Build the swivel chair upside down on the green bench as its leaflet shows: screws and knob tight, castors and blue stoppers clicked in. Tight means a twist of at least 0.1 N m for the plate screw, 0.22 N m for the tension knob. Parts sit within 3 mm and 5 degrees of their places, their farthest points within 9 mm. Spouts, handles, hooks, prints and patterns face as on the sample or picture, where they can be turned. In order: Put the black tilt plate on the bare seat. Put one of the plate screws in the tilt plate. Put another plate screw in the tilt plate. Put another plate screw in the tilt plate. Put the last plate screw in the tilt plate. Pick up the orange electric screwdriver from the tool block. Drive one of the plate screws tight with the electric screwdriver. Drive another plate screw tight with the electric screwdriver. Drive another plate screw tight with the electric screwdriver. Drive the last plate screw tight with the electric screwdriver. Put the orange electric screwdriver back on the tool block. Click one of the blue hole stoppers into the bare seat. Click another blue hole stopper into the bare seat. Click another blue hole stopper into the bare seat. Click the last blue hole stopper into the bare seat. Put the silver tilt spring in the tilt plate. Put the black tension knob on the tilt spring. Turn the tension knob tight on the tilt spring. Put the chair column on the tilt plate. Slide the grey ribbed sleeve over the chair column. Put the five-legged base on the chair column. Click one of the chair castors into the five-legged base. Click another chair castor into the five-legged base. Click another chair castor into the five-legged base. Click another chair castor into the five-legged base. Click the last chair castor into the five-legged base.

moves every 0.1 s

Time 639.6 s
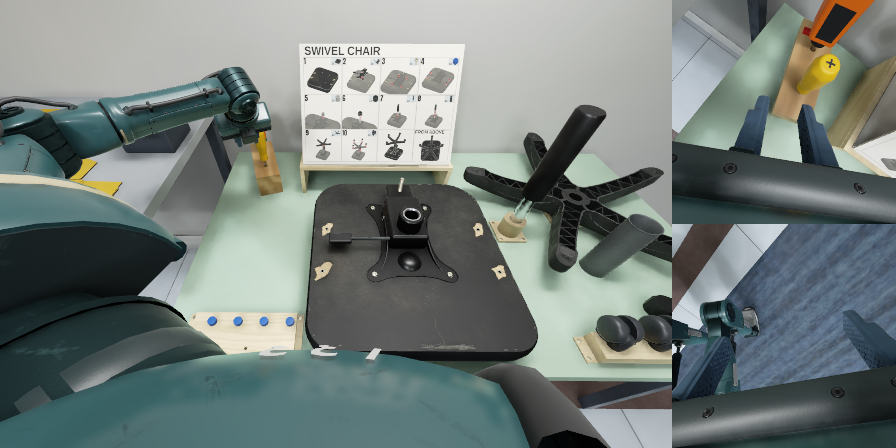C548 R621587226499600499585500448110e608536152 L444599408478582552591498542030e405548325 E532548

L498522446484492492500
L497522445485492492500
L496522445485492492500
L496522446486491492500
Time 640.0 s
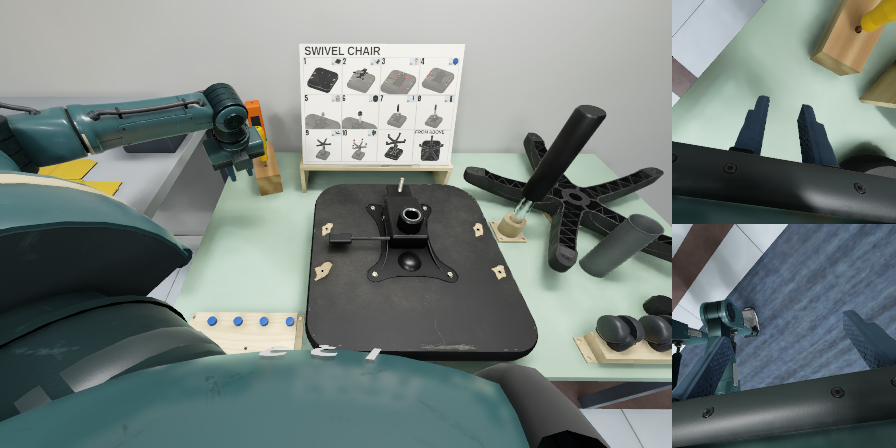C548 R621587226499600499585500448110e608536152 L443608385483594531585498552030e397545318 E532548

L495522446487491491500
L494521446487491491500
L492521447488491492500
L492521449489491492500
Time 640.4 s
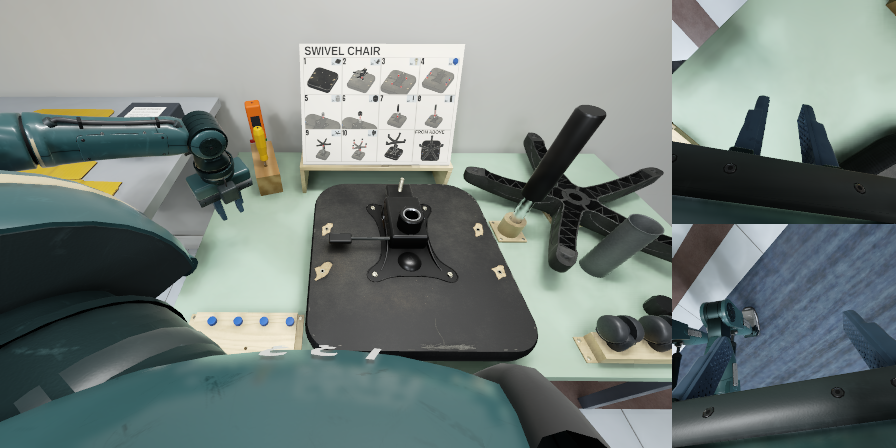C548 R621587226499600499585500448110e608536152 L440617362492599512577499563030e390538310 E532548

L493518453491492493500
L495513465493494495500
L497509478495496497500
L499504490
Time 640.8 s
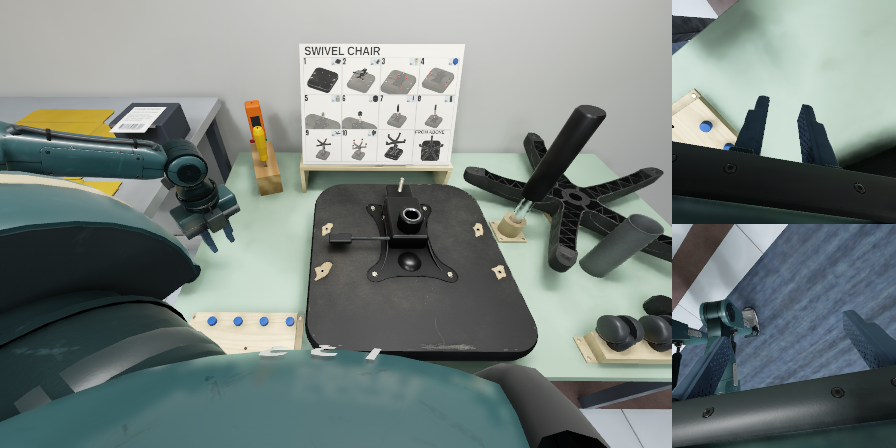C548 R621587226499600499585500448110e608536152 L438623347499600501571500570030e387533304 E532548

hold
L500500500
hold
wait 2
B501498502
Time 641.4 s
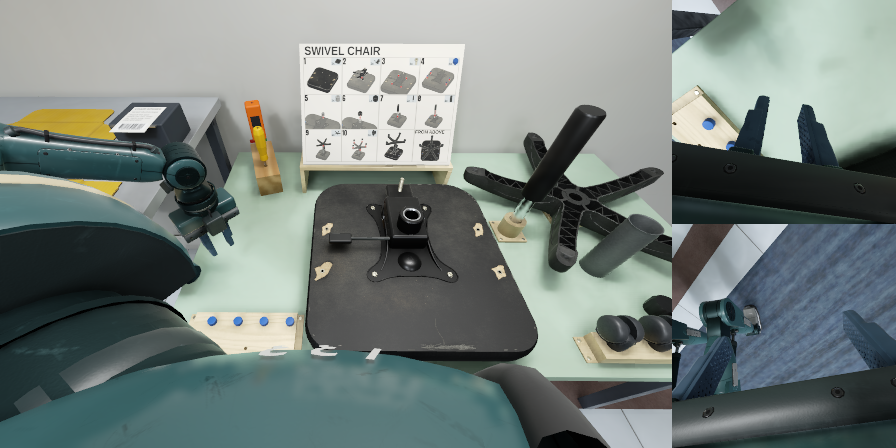C548 R621587226499600499585500448110e608536152 L438624346499600501571500571030e387533304 E532548

B505493507
B510485514
B515478521
B518473526
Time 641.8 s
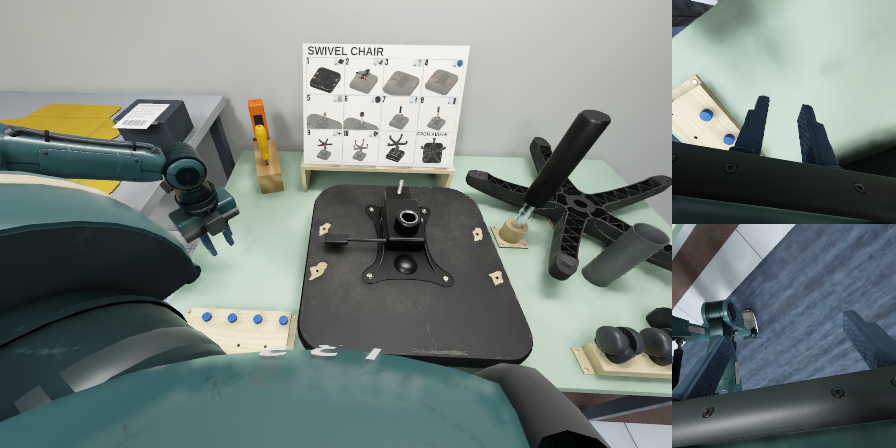C548 R621587226499600499585500447110e606536151 L438624346499600501571500571030e386533305 E532548

B520470530
B521468531
B522468530
B521470529
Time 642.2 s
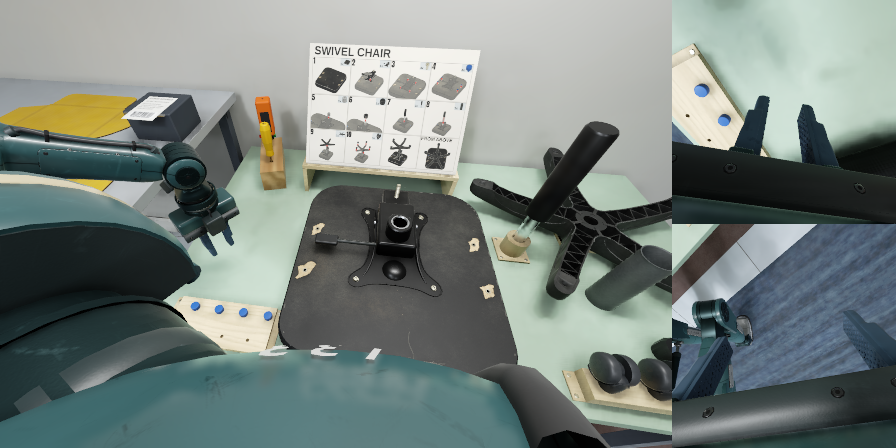C548 R621587226499600499585500448110e605536151 L438624346499600501571500571030e386533305 E532548

B518474526
B513480520
L499500500500500499500 B509486513
B504494507
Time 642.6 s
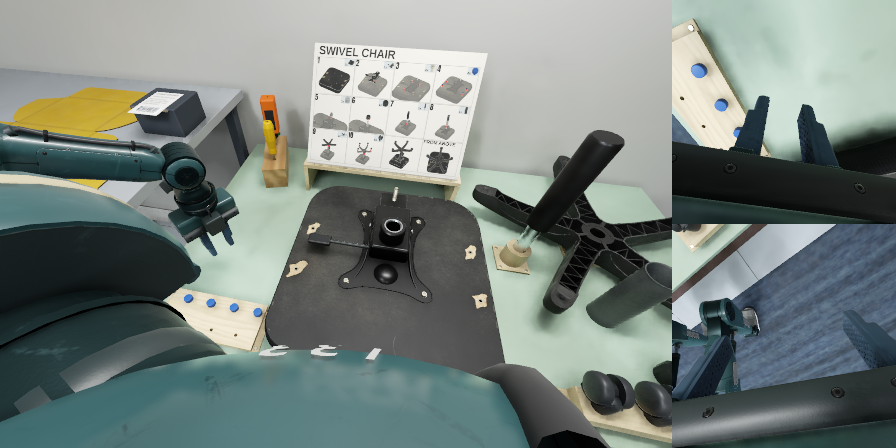C548 R621587226499600499585501448110e608536152 L437623346500600501571500571030e386532304 E532548

hold
hold
hold
hold
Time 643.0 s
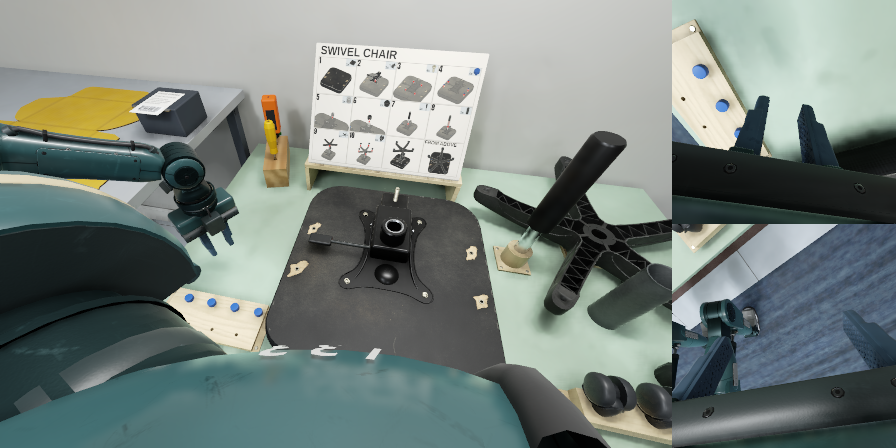C548 R621587226499600499585500448110e608536152 L437624346500600501571500571030e387532304 E532548

hold
L493504493500502500500
L486509485500505500500
L478515476500507500500
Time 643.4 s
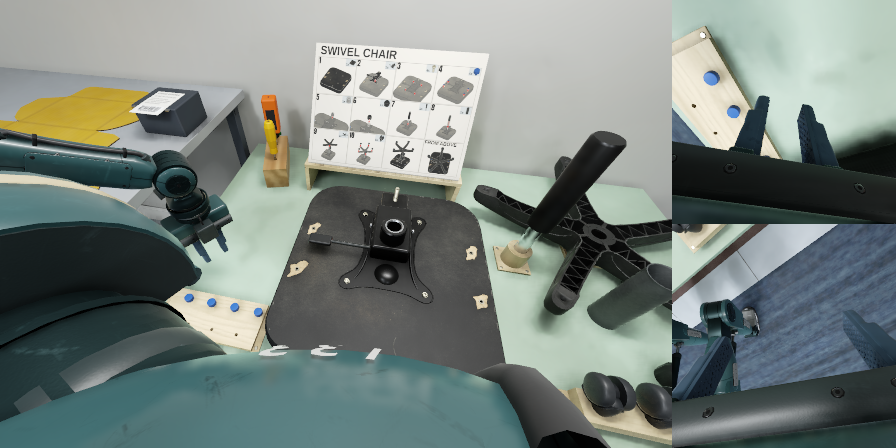C548 R621587226499600499585500448110e608536152 L433626342500600501574500567030e386530302 E532548

L473519470500509500500
L472520468500509500500
L474520470500509500500
L481520477500506500500
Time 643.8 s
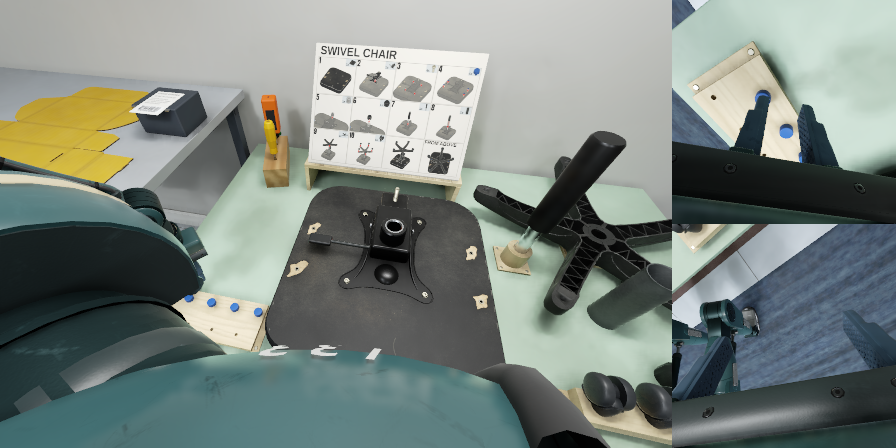C548 R621587226499600499585500448110e608536152 L422635329500600501582500557030e385523297 E532548

L489520484500504500500
L495518491
L497514495
L499508498
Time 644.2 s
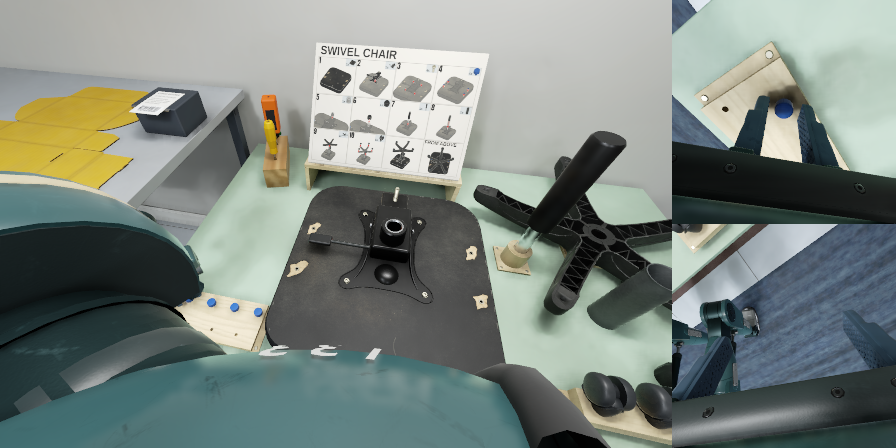C548 R621587226499600499585500448110e608536152 L419642325500600501584500555030e385525299 E532548

hold
hold
hold
L500500500500500500470
hold
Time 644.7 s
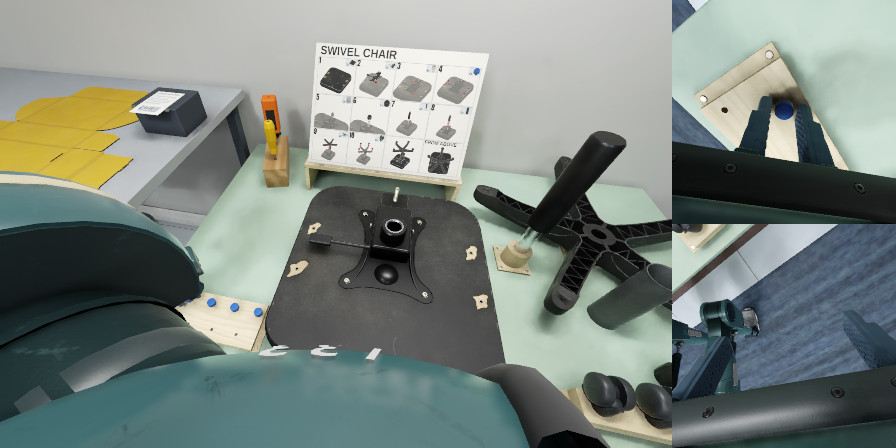C548 R621587226499600499585500448110e608536152 L419642325500600501584500555020e385526299 E532548

hold
hold
hold
hold
L500496500
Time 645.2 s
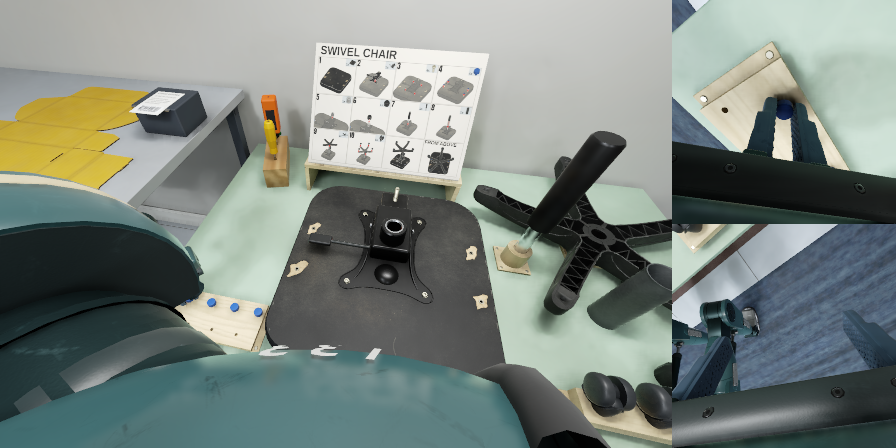C548 R621587226499600499585500448110e608536152 L419642325500600501584500555016e385526299 E532548

L500488500
L507480504
L519475509
L529471512e499502497
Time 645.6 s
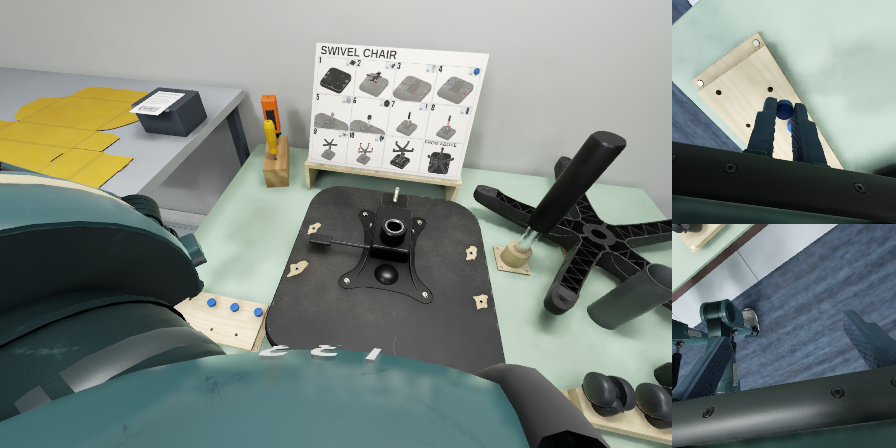C548 R621587226499600499585500448110e608536152 L425633327500600501584500555016e385522297 E532548

L535468514e499507500
L540468514e500511506
L544471511e503518513
L547476507
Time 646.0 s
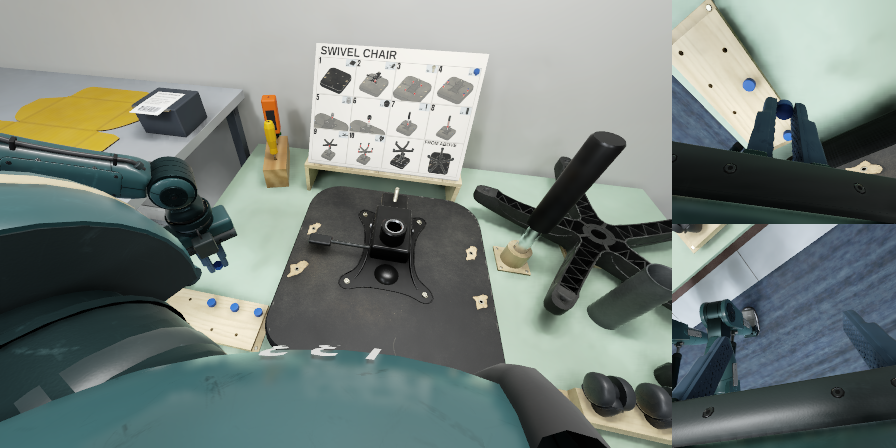C548 R621587226499600499585500448110e608536152 L443620332500600501584500555016e385527299 E532548

L550482503
L551487498
L552492495
L553495493
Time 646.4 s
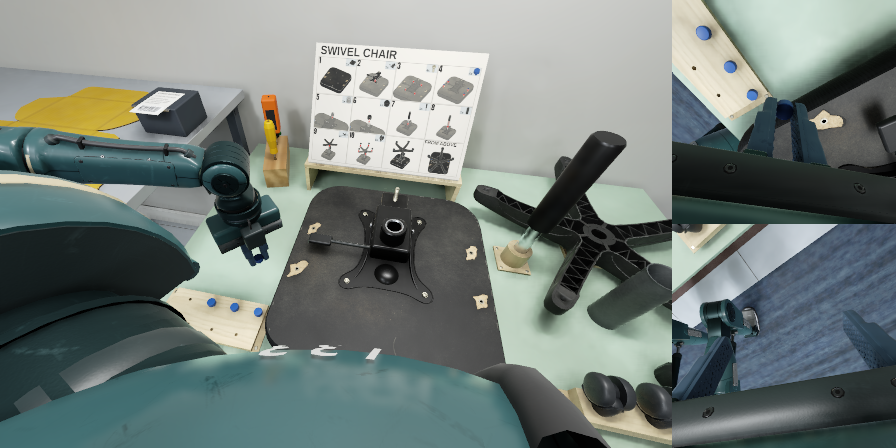C548 R621587226499600499585500448110e608536152 L465614331500600501584500555016e392541312 E532548

L554496493
L553495492
L553495492
L554496492
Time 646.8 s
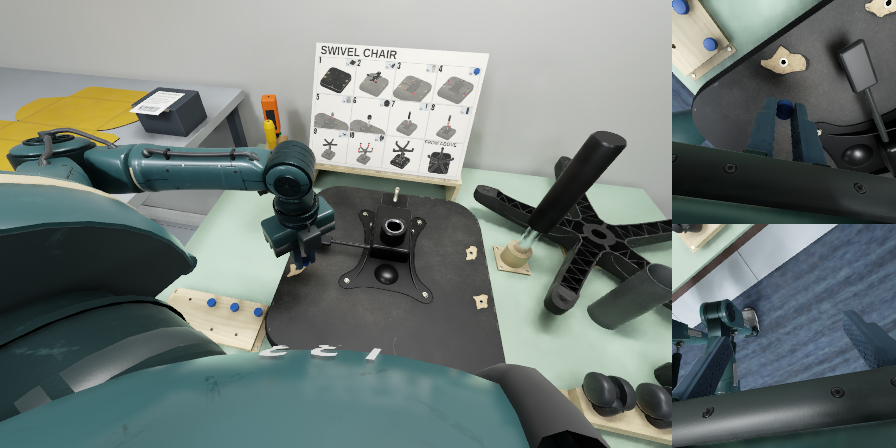C548 R621587226499600499585500448110e608536152 L488612328500600501583500555016e411558327 E532548

L553496492e556522524
L553496492e558516520
L553496492
L553497492
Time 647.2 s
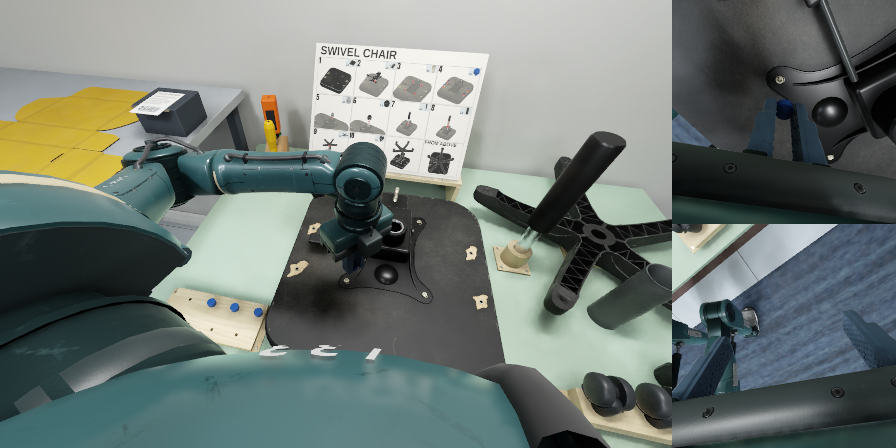C548 R621587226499600499585500448110e608536152 L512611324500600501583500555016e436567336 E532548

L554498492
L554499492
L553500491500500500500
L553501491
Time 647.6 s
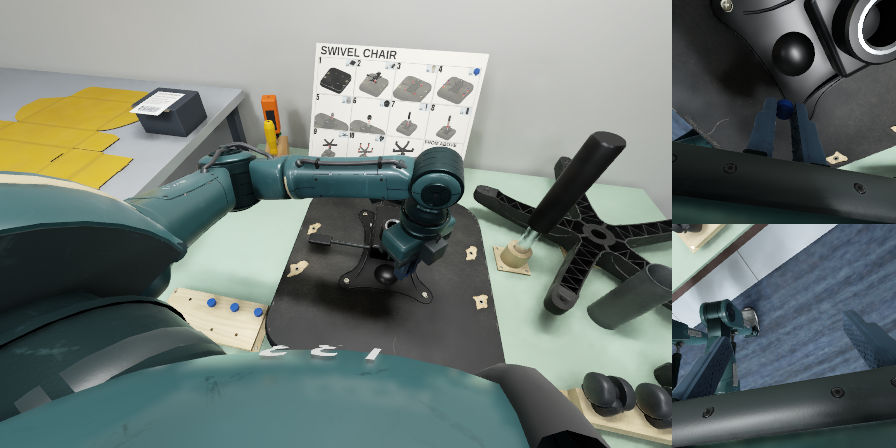C548 R621587226499600499585500448110e608536152 L535611321499600500583501555016e461570337 E532548

L553503491
L553504491
L553505491
L552505492
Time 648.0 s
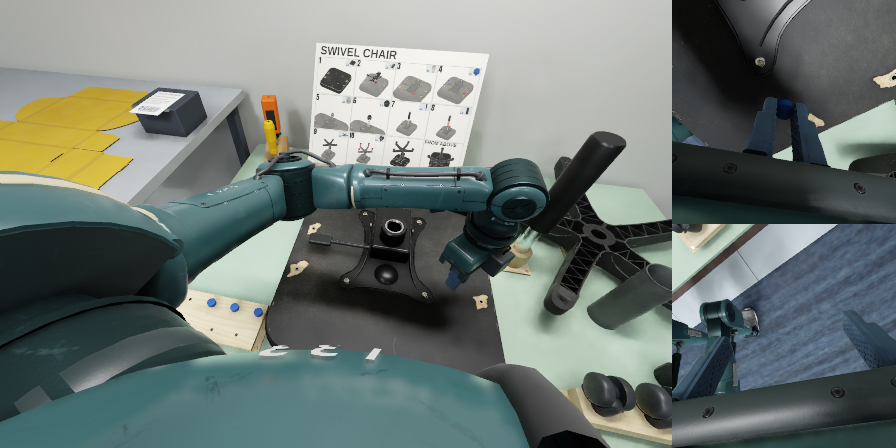C548 R621587226499600499585500448110e608536152 L558612317499600500583501555016e483569331 E532548

L550507492
L538510494
L521514497
L508513500
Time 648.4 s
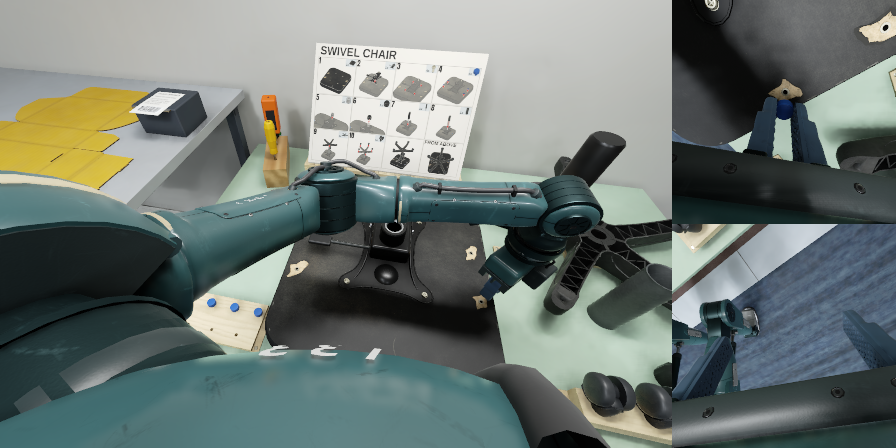C548 R621587226499600499585500448110e608536152 L571617314499600500583501555016e498568323 E532548

L502507501
hold
hold
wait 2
L499509500
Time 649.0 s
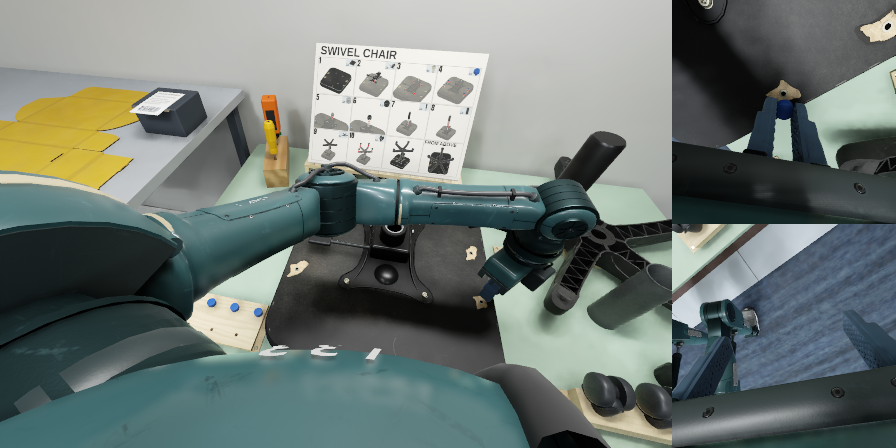C548 R621587226499600499585500448110e608536152 L572618314499600500583500555016e498568323 E532548

L499517500
L499517500
L500511499
L500508500
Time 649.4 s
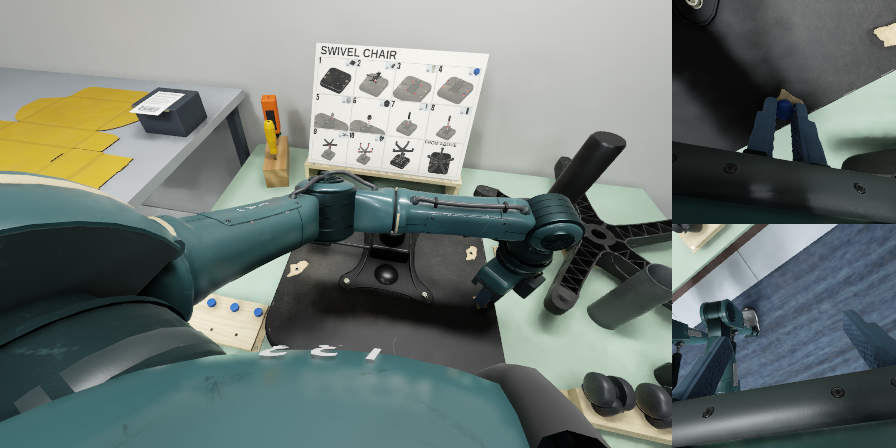C548 R621587226499600499585500447110e608536152 L571624314499600500583500555016e497571322 E532548

L500507500
L500508500
L500508500
L500511500
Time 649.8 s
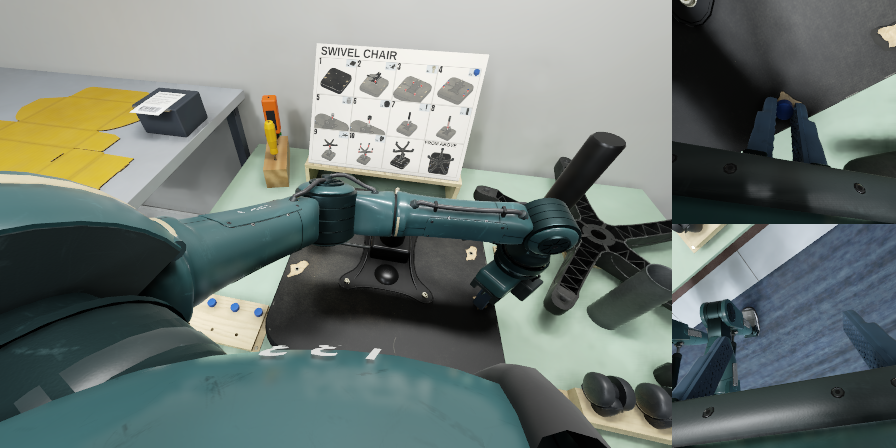C548 R621587226499600499585500447110e609536153 L572626315500600501583500555016e497572322 E532548

L500514500
hold
hold
L500515500
L500516500
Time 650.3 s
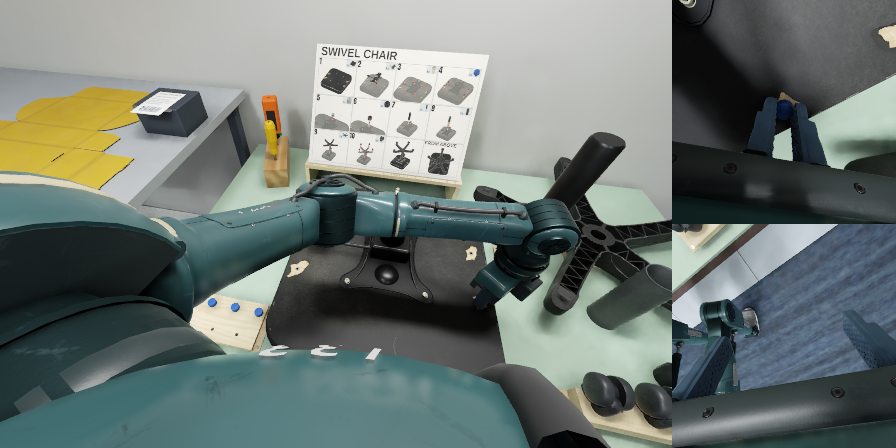C548 R621587226499600499585500448110e609536153 L572626315500600501583500555016e498572322 E532548

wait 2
L500512500
L500508500
L500504500
L500501500500500500514
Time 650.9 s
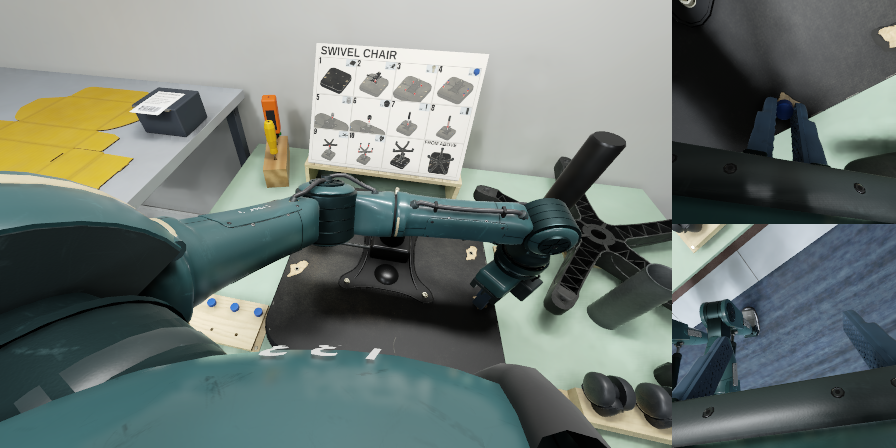C548 R621587226499600499585500448110e609536152 L571626315499600501583500555016e497572321 E532548

L500500500
hold
hold
L500498500
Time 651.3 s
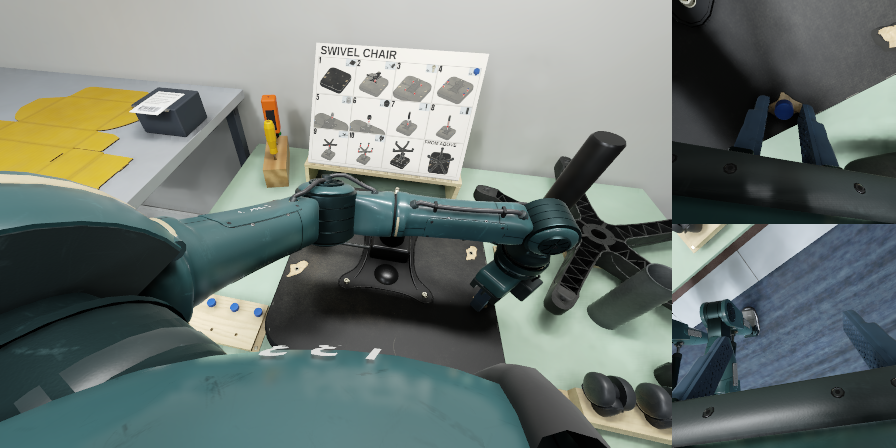C548 R621587226499600499585500447110e608536152 L571626314499600501583500555030e497572321 E532548

L500487500
L497475500e498488508
L483470503
L467473506
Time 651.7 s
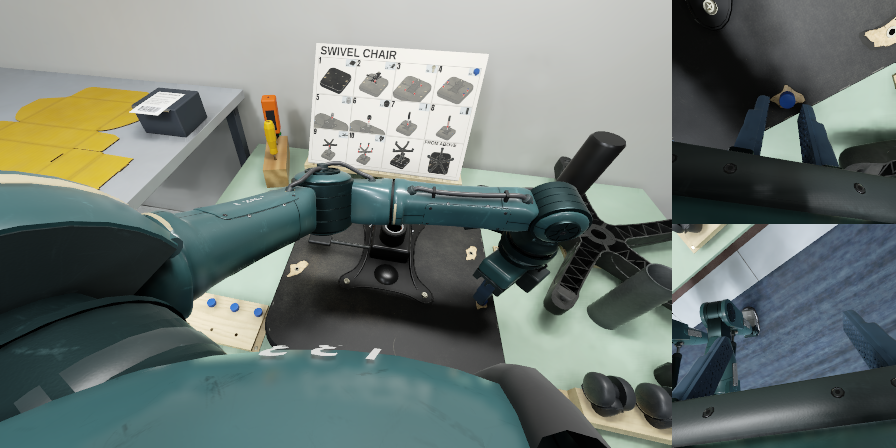C548 R621587226499600499585501448110e608536152 L568617315500600501584500555030e494568325 E532548

L455482508499500500500
L448491509
L445495509
L444496509
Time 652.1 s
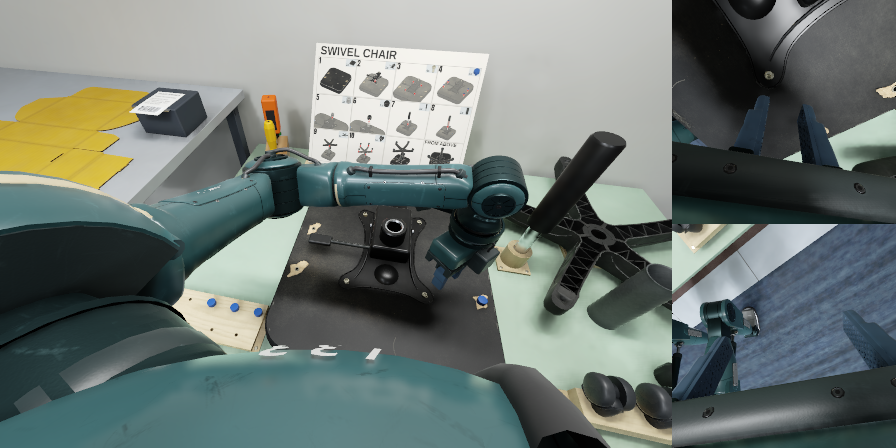C548 R621587226499600499585501448110e608536152 L547612319500600500583500555030e475570334 E532548

L445498509
L445500508
L445501508
L444502508
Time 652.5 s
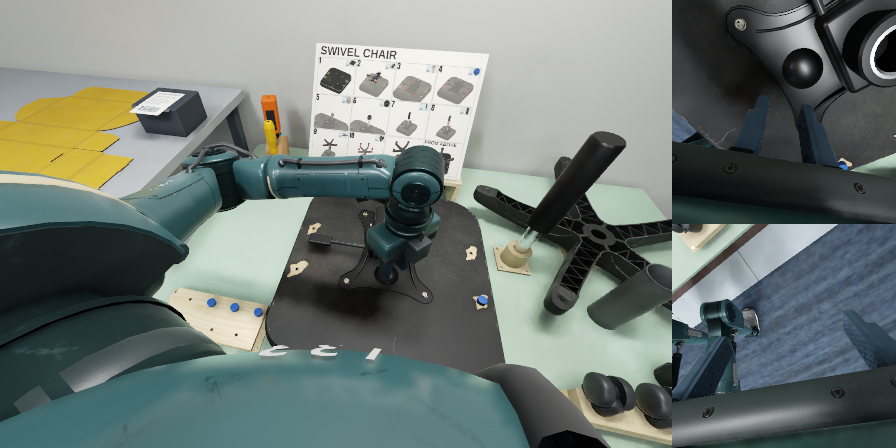C548 R621587226499600499585501448110e608536152 L524611322500600501584500555030e451570337 E532548

L444504508
L445505508
L445506507
L445507507
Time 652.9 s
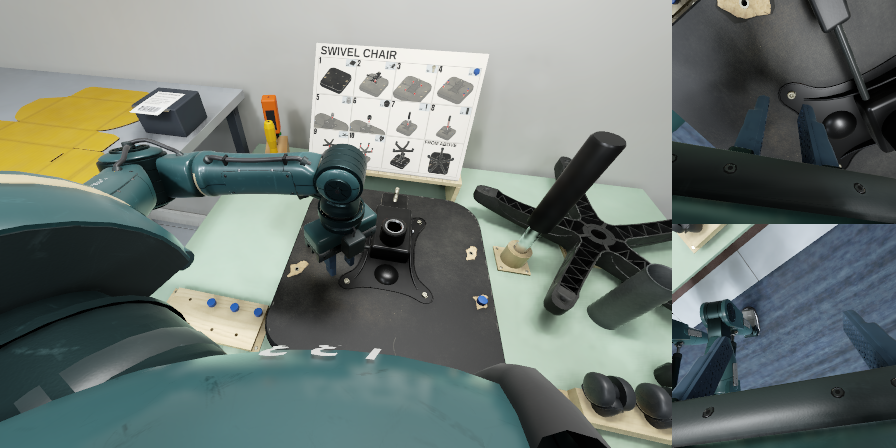C548 R621587226499600499585501447110e608536152 L500613326500600500584500555030e425565333 E532548

L445508507
L446507507
L446507507
L446509506
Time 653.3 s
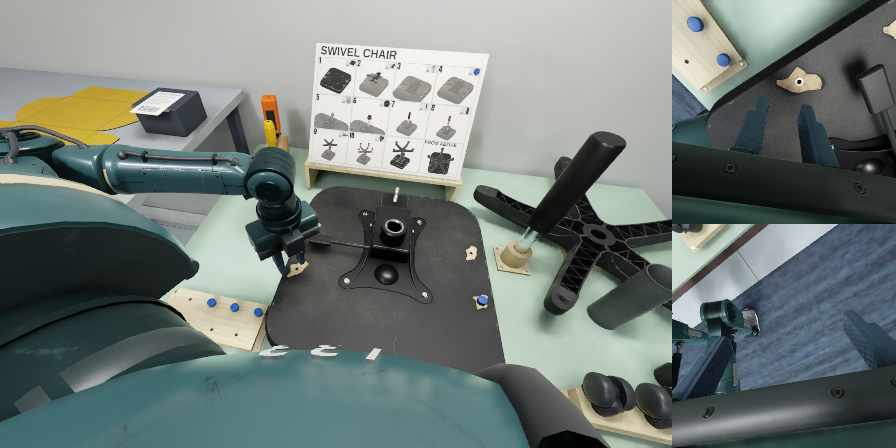C548 R621587226499600499585501447110e608536152 L476616329500600500584500555030e402553321 E532548

L446512504
L447516500
L449521496
L452525492
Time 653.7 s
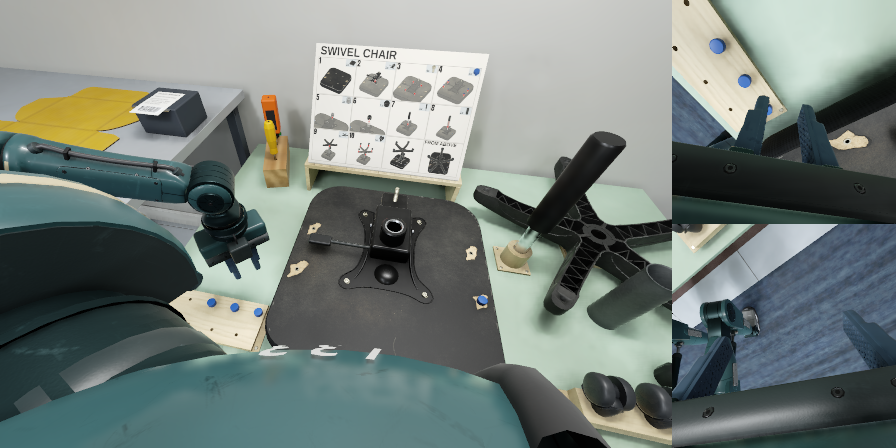C548 R621587226499600499585501447110e608536152 L453623329500600500584500555030e389536307 E532548

L455528490e490477481
L458529489
L469528489
L480526490
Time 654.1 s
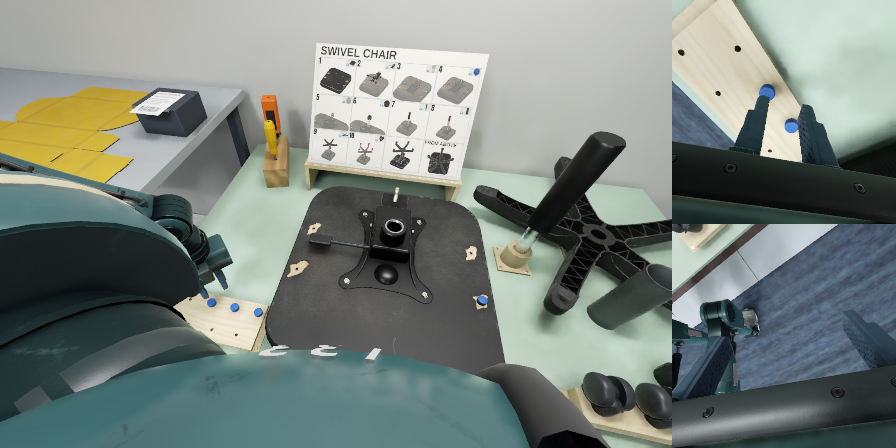C548 R621587226499600499585500448110e608536152 L435635325499600500584500555030e386529302 E532548

L491521493
L497517495
L499510497
hold
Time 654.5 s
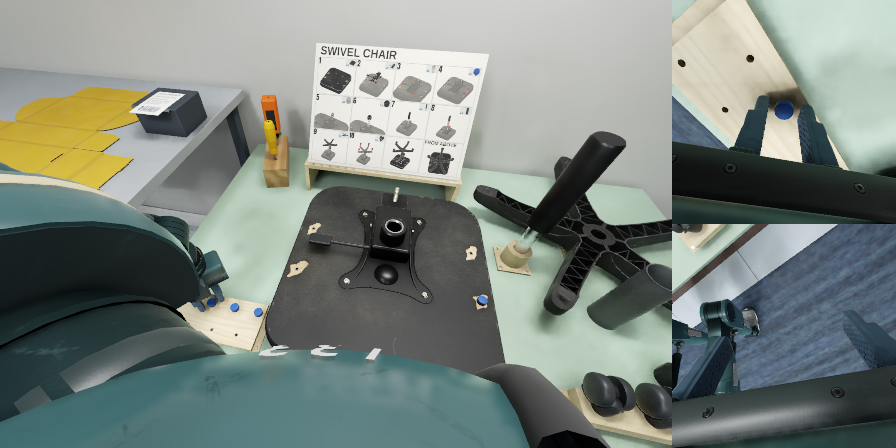C548 R621587226499600499585500448110e608536152 L433643322499600500584500555030e387531304 E532548

hold
L501500500500500500470
hold
hold
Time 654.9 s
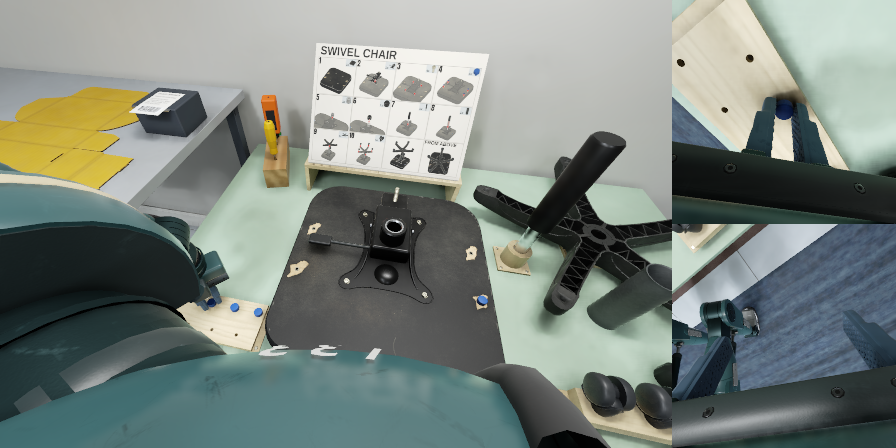C548 R621587226499600499585500448110e608536152 L433643322499600501584500555017e387531304 E532548

hold
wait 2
L500499500
L500492500
L502484501
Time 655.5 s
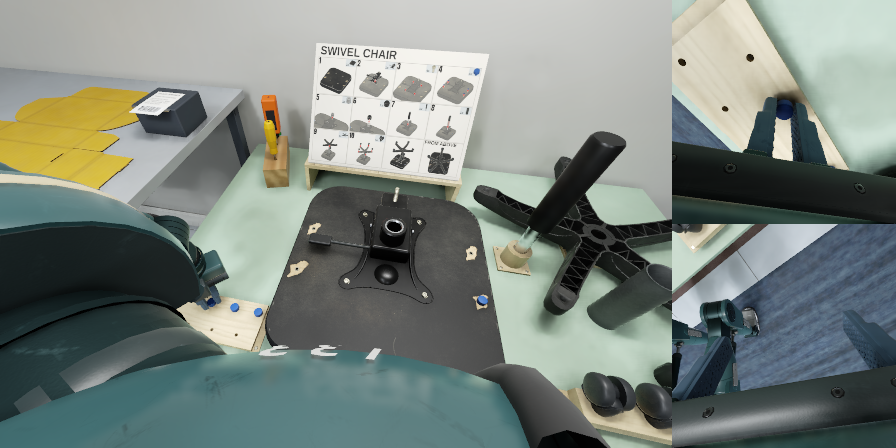C548 R621587226499600499585500448110e608536152 L433641322499600500584500555016e387530303 E532548

L513477506
L525473511
L533468514
L539466515
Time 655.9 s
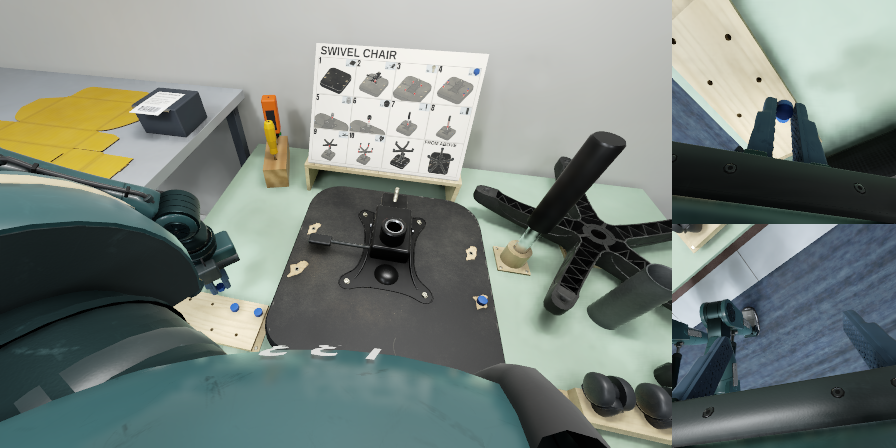C548 R621587226499600499585500448110e608536152 L442629326499600501584500555016e387530303 E532548

L544469513
L547473509
L550479504
L553484500
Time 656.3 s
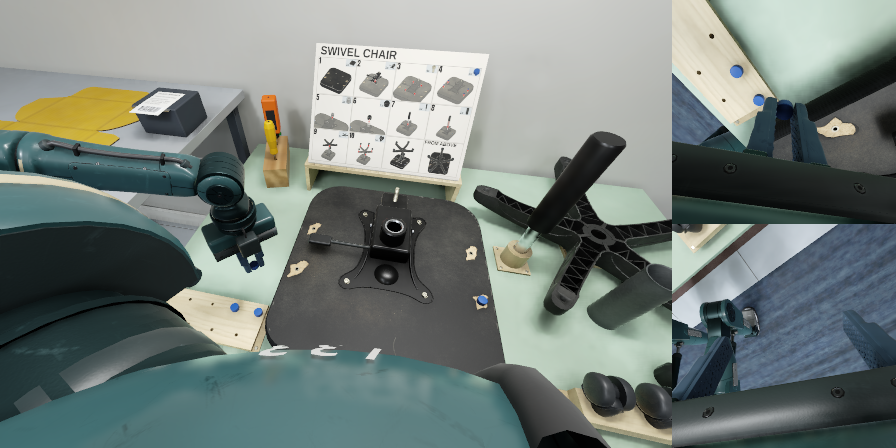C548 R621587226499600499585500448110e608536152 L462617330499600500584500555016e393542313 E532548

L554489497
L554493494e544536534
L554495493
L555495493
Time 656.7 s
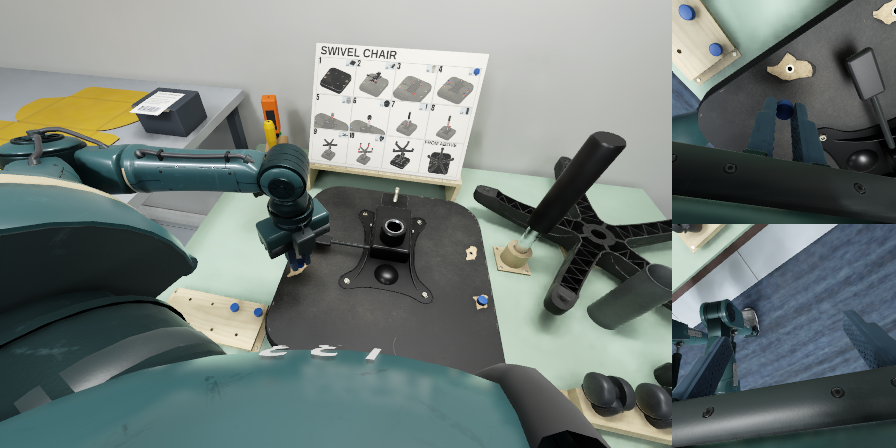C548 R621587226499600499585500448110e608536152 L486613328499600500584500555016e411559327 E532548

L555495493
L555495494
L556495496
L555496499
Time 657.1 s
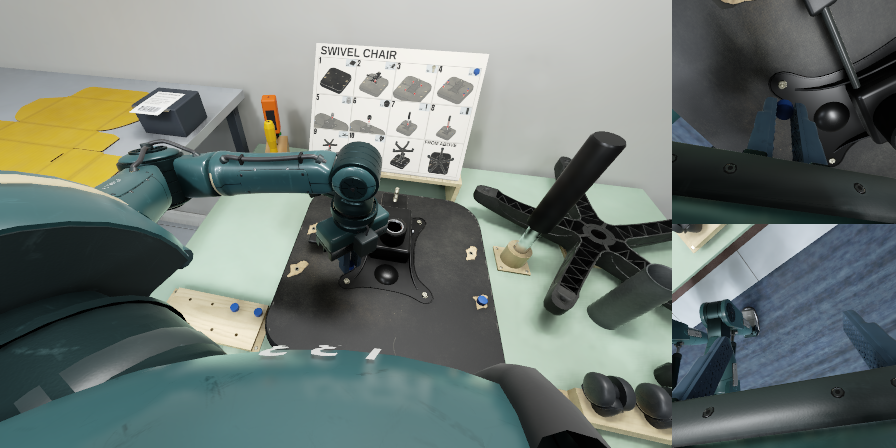C548 R621587226499600499585500448110e608536152 L510611325499600500583501555016e437568335 E532548

L555498503
L555499507
L555500510
L554501513
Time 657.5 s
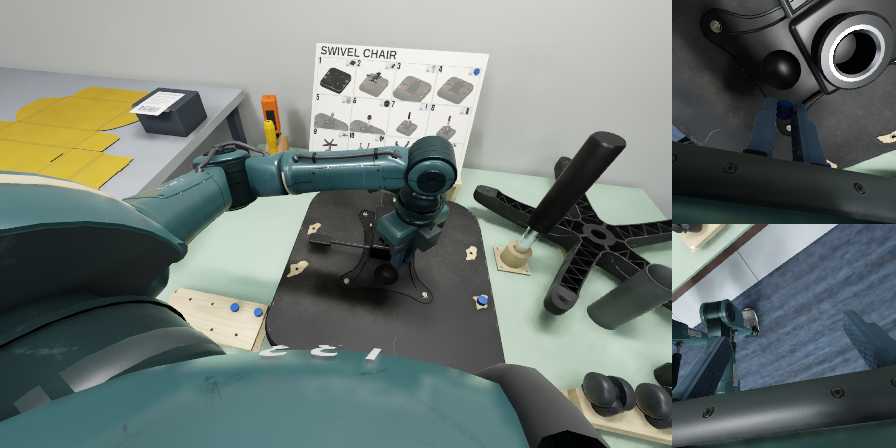C548 R621587226499600499585500448110e608536152 L534611328499600500583501555016e462569337 E532548

L553502517
L552503520
L551504521
L550505522
